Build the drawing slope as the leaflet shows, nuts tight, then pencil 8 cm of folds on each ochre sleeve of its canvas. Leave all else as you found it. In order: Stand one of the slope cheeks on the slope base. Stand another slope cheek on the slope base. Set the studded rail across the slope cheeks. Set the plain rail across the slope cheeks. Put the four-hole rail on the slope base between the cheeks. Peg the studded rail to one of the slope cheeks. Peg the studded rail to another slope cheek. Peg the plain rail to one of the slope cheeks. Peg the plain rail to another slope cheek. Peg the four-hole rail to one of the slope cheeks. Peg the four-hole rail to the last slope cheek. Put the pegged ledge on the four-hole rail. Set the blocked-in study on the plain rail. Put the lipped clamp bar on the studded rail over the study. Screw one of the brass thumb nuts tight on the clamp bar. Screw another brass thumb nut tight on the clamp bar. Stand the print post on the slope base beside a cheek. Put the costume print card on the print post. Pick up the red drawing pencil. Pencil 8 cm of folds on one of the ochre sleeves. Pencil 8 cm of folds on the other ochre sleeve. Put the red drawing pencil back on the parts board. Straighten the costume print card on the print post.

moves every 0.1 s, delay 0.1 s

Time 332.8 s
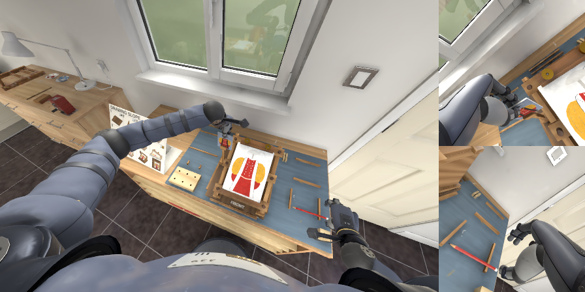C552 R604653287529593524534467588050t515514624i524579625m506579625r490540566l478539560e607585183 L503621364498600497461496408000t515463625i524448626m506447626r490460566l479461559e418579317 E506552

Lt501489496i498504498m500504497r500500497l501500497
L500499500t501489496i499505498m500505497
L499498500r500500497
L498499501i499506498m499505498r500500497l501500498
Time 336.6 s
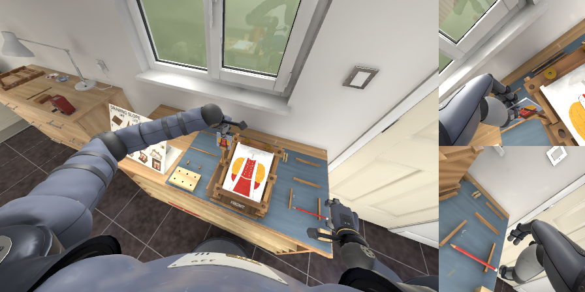C552 R604653287529593524534467588050t515514624i524579625m506579625r490540566l478539560e607585183 L502621364499600500464500407002t515464624i524447626m506446625r490457556l478458551e416580316 E506552

Lt500507500i500490500m500491500r500501502l500501501
Lt500515500i500484500m500484500r500503503l501503503
Lt500514500i500483500m500483500r500502506l500501504
L500500500r500501504l500501503
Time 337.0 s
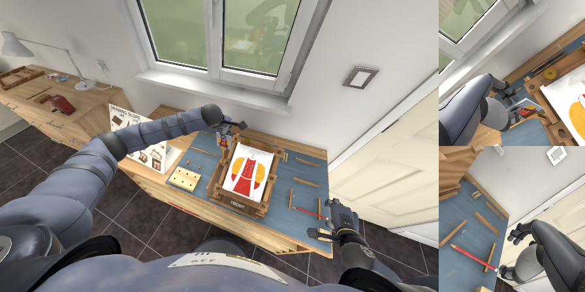C552 R604653287529593524534467588050t515514624i524579625m506579625r490540566l478539560e607585183 L502621364500600500464500407030t515476624i524431626m506431625r490460559l478460553e416580316 E506552

Ll501501506
Lm501499500r500500502
Lr500500502
Lr500500502
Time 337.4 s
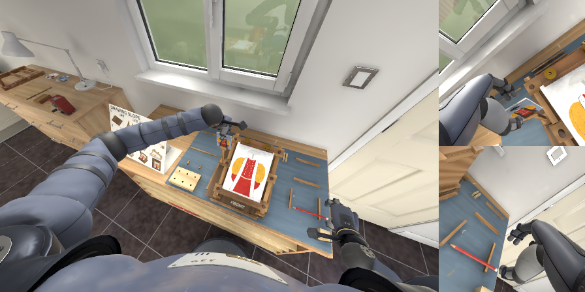C552 R604653287529593524534467588050t515514624i524579625m506579625r490540566l478539560e607585183 L502621364499600500464500407039t515480624i524426626m507426625r490459563l479461559e416580316 E506552

Lr500500502
Lr500500502
Lr500500502
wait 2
L500497500
L500491500
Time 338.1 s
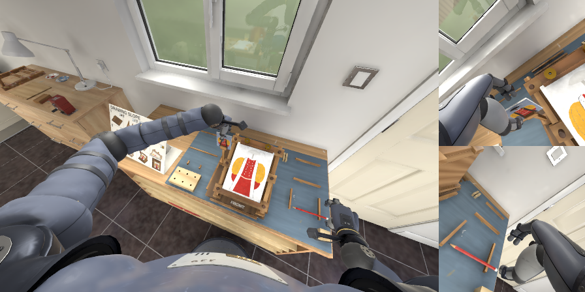C552 R604653287529593524534467588050t515514624i524579625m506579625r490540566l478539560e607585183 L502621364499600500464500407039t515480624i524426626m507426625r490460566l479461559e416580316 E506552

L500485500
L500480500
L494478502e494486504
L483477507
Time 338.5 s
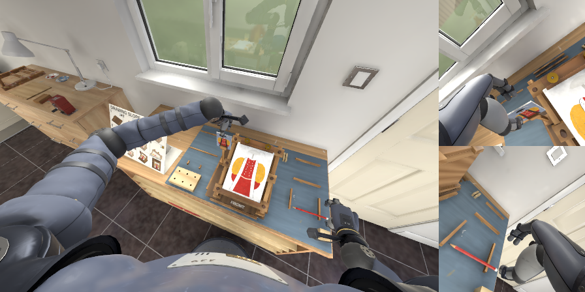C552 R604653287528593524534467588050t515514624i524579625m506579625r490540566l478539560e607585183 L501613364500600501464500407039t515480624i524426626m507426625r490460566l479461559e415576317 E506552

L475481509
L473488506
L473493505
L474495504
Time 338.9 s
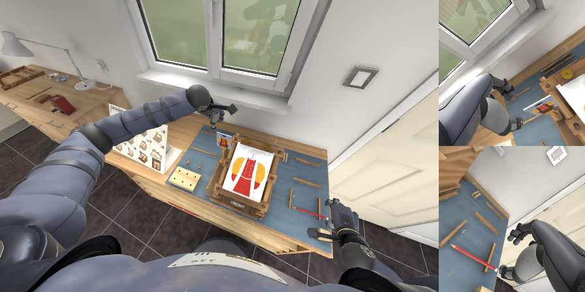C552 R604653287529593524534467588050t515514624i524579625m506579625r490540566l478539560e607585183 L490607368500600501464500407039t515480624i524426626m507426625r490460566l479461559e406572315 E506552

L481496503
L491498502
hold
hold
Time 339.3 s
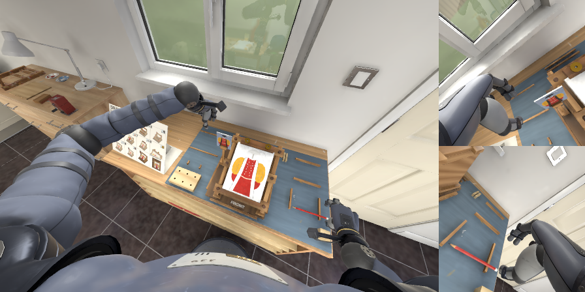C552 R604653287529593524534467588050t515514624i524579625m506579625r490540566l478539560e607585183 L484606369500600500464500407039t515480624i524426626m507426625r490460566l479461559e402571313 E506552

hold
hold
hold
hold
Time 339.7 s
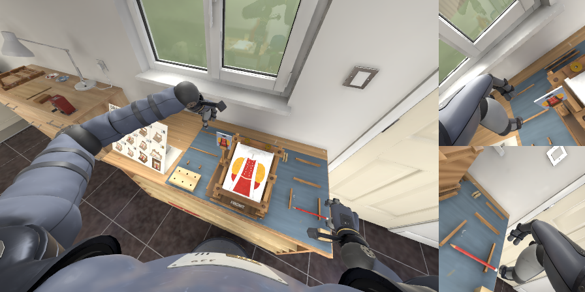C552 R604653287529593524534467588050t515514624i524579625m506579625r490540566l478539560e607585183 L484606369500600500464500407039t515480624i524426626m507426625r490460566l479461559e402571313 E506552

hold
hold
hold
hold
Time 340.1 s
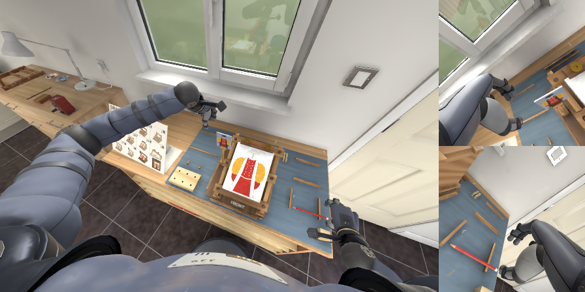C552 R604653287529593524534467588050t515514624i524579625m506579625r490540566l478539560e607585183 L484606369499600500464500407039t515480624i524426626m507426625r490460566l479461559e402571313 E506552

done
